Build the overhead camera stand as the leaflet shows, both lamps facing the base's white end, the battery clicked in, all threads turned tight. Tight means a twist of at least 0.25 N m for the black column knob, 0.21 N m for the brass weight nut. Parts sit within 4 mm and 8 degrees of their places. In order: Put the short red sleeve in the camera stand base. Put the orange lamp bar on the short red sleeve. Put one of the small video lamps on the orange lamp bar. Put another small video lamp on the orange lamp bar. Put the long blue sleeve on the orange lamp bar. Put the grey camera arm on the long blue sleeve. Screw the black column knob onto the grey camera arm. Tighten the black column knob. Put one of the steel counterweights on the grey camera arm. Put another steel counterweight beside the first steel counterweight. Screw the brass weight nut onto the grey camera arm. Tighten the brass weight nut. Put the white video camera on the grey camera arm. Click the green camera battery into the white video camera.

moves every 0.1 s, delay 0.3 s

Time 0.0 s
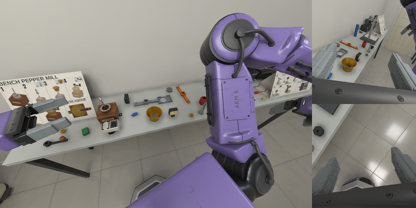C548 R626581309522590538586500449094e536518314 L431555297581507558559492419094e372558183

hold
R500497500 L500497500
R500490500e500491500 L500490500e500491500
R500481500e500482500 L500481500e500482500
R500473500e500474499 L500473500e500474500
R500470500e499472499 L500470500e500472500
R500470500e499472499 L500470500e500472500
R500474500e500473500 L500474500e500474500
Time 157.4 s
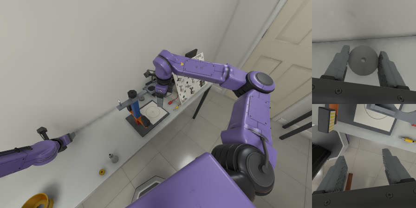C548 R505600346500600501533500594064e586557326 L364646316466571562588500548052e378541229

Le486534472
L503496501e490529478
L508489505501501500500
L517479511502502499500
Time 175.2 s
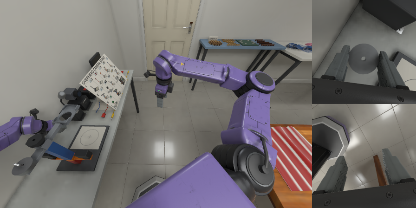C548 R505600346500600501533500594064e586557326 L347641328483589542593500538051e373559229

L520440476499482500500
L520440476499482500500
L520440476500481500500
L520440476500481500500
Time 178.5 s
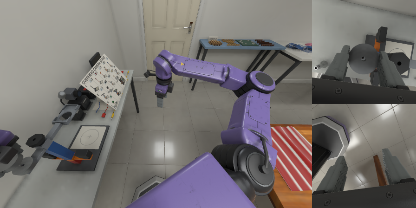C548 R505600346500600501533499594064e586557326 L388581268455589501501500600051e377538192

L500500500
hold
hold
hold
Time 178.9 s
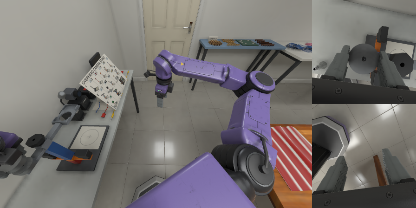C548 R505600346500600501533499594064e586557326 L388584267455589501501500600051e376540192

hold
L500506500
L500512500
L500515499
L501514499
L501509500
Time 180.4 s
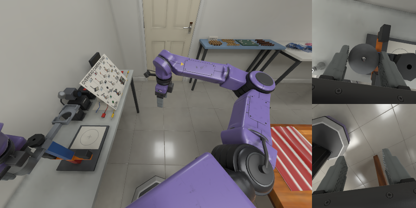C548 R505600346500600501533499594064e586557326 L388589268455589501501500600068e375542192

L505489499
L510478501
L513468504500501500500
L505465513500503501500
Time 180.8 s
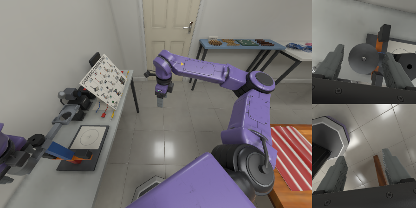C548 R505600346500600501533499594064e586557326 L388589267455589501501500600070e375542192

L490471526500505502500
L474481537500507503500
L463491544500508504500
L456498543501510505500
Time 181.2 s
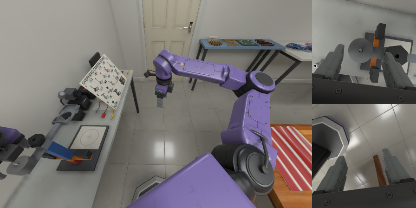C548 R505600346500600501533499594064e585557326 L390579270454589502503500600070e377536194

L451504538502512505500
L447508528502514506500
L444512517502516507500
L448513509502515507500
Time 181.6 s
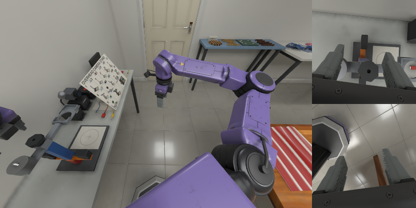C548 R505600346500600501533499594064e586557326 L378575284451587506513500599070e378533201

L458512504502512506500
L473509502502508504500
L486505501
L495502500
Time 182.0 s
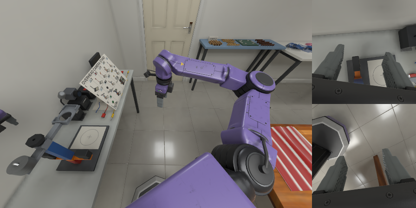C548 R505600346500600501533499594064e586557326 L361579290447583516530500596070e375538199

hold
hold
hold
B497500502
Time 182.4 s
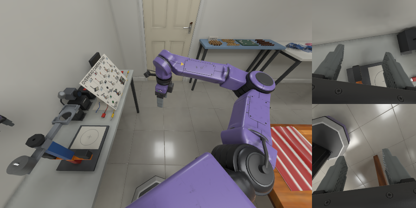C548 R505600346500600501533499594064e586557326 L355581290446582520534500594070e374542196

B489500506
B476500513
B464499518
B454499523
R501498496 B445499527
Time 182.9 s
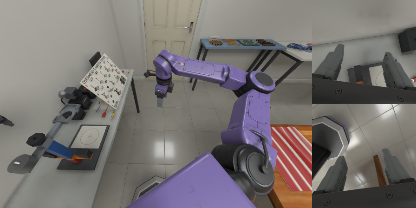C549 R505600346500600500533500594064e586557325 L355581290446582520534500594070e374542195

L501499498 B439499530
B436498534
B436498536
B438498534
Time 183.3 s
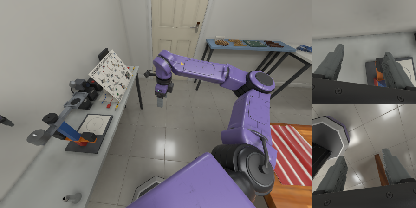C548 R505600346500600501533499594064e586557326 L355581290446582520534500594070e374542196

B442499531
B449499527
B458499523
B469499518
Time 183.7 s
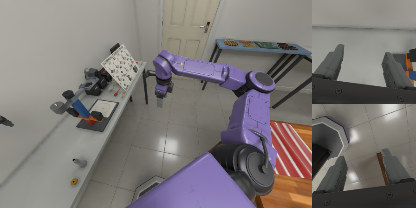C548 R505600346500600501533499594064e585557327 L355581290446581520534499594070e374543197

L499501504 B482500510
R499501503 B494500504
L499502505 B500500507
L499502504499500500500 B502500516
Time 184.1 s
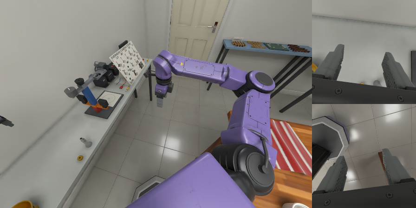C548 R504600346500600501533499594064e585557327 L355581290445581521534499594070e373543197

B502500527
L499499496 B502500537
B502500545
R498500499 L499500498 B503500552
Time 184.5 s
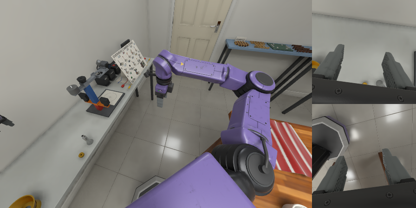C549 R505600346500600500533500594064e585557325 L355581290446581520534500594070e374542195

B504500558
B505500565
L499500499 B505500570
B505500575
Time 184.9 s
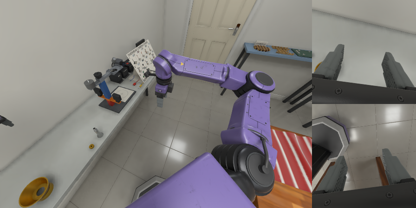C548 R505600346500600501533499594064e585557326 L355581290446581520535500594070e374542196

B505500578
L500500499 B505500581
R500500500 B505500582
B505500582
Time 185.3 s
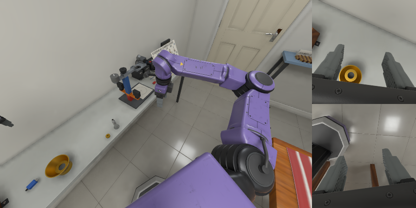C548 R504600346500600501533500594064e585557326 L355581290446581520535500594070e374543196

B505500581
B505500579
B505500575
B505500571
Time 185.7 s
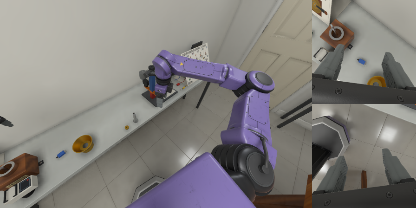C548 R504600346500600501533500594064e585557326 L355581290446581520535500594070e374543196

B504500565
B504500559
R501499500 L501499500 B503500551
B503500543
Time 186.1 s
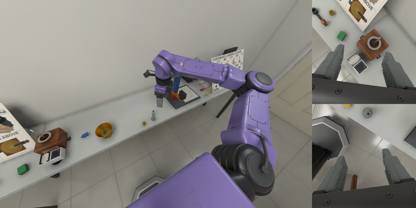C548 R504600346500600501533499594064e585557326 L355581290446582520535500594070e374543196

B502500534
R502500500 L501500501 B502500525
L501500501 B501500516
R502500500 L501500502
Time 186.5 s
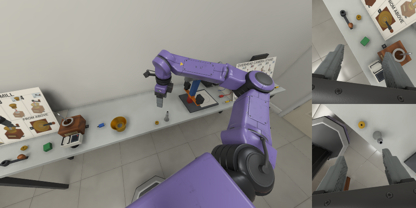C548 R504600346500600501533499594064e584557327 L355581290446581520535500594070e374543195

hold
hold
hold
hold
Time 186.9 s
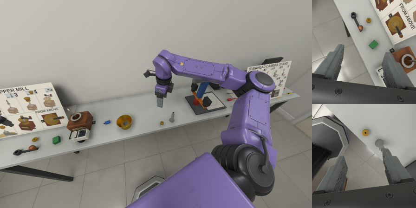C548 R505600346500600501533499594064e586557326 L355581290446582520535500594070e374542196

hold
hold
hold
R501507500500497500500
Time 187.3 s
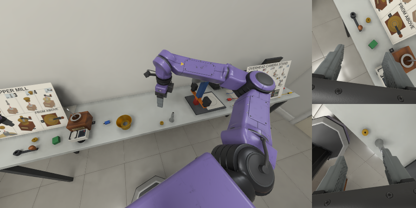C548 R505600346500600501533499594064e586557326 L355581290446581520535500594070e374542196

R501515500500493500500
R501526500500487500500
R501535501500483500497
R502541501500480500500
R503545501500479500500
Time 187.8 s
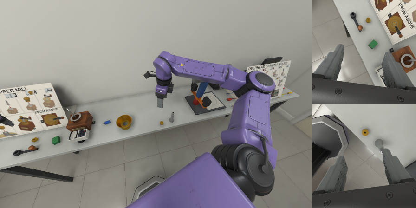C548 R505602346500600501530499595064e586558326 L355581290446581520535500594070e374542196

R503545500500478500500
R502545500500478500500
R502545500500478500500
R502545500500478500497
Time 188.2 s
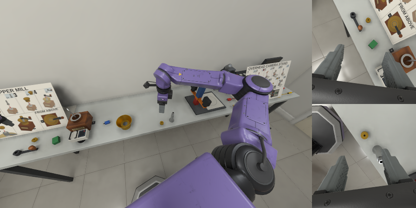C548 R506615346500600500509500600061e587561326 L355581290446581520535500594070e374542196

R502545500500478500500
R502542500500479500500
R502535501500483501500
R502527501500487501500
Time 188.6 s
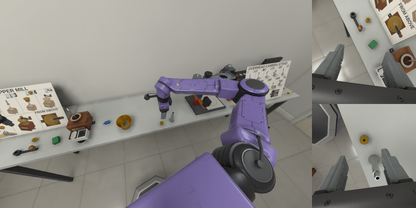C548 R506630347500600500482500598058e587565326 L355581290446581520535500594070e374542196

R501516501
R501507500500496500500e501505500
R500501500
hold
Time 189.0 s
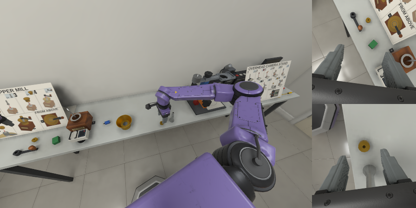C548 R507643347500600500461500592058e586568327 L355581290446581520535500594070e374542196

hold
hold
hold
hold
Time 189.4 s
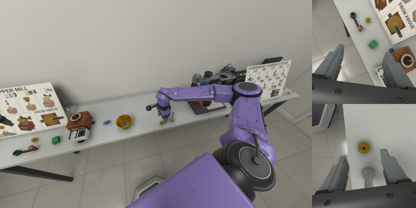C548 R507644347500600500458500591058e586569327 L355580290446581520535500594070e374542196

R500501499
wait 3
R500509500
R500518500
R500528500
R500531501
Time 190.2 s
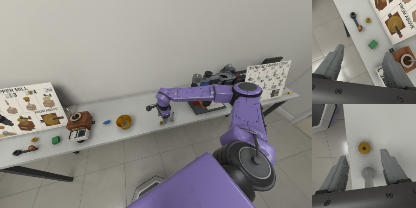C548 R507645347500600500458500591058e586569327 L355580290446581520535500594070e374542196

R500528501
R500522500
R500513500
hold
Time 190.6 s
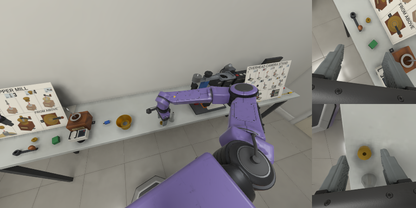C548 R507653347500600500458500591058e584572328 L355580290446581520535500594070e374542196

hold
R500500500500500500460
R500500500500500500460
R500500500500500500460
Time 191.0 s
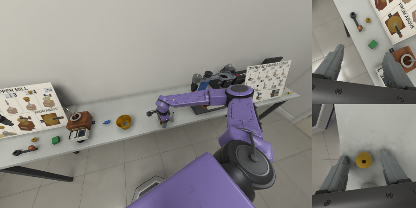C548 R507658347500600500458500591058e583573328 L355580290446581520535500594070e374542196

R500500500500500500473
hold
hold
hold
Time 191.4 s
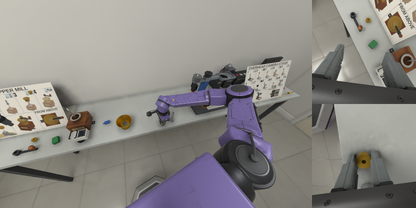C548 R507658347500600500458500591026e583573329 L355580290446581520535500594070e374542196

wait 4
R500495500
R500488499
R500479499
R500474500
R500475500
R500479500
R500487500
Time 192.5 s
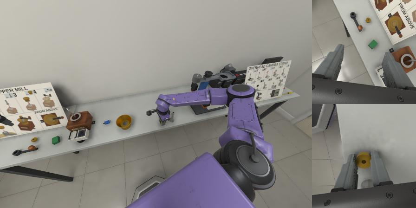C548 R507655347500600500458500591026e584572328 L355580290446581520535500594070e374542196

hold
hold
hold
R504491502
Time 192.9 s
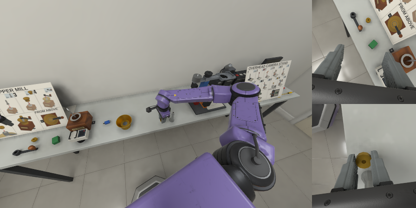C548 R507648347500600500458500591026e585570327 L355580290446581520535500594070e374542196

R508480506500499500500
R514463511
R519451514500498500500
R522443516500497500500
